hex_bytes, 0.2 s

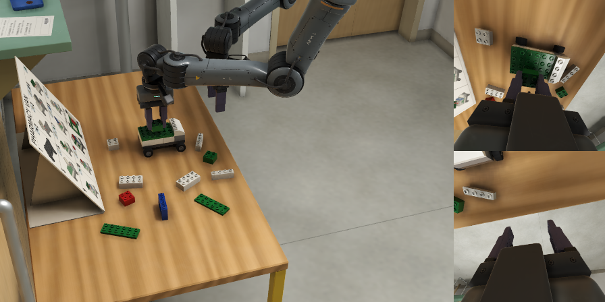R 1 1101 1652, 0 100 0, -30 0 95, 73. L -170 1085 1503, -1 100 0, 95 1 31, 30. Base. Camera 1183, 2 62 79, 100 -3 0

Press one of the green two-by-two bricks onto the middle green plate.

80080080080080080038480C80681A80080081CCF7800800800
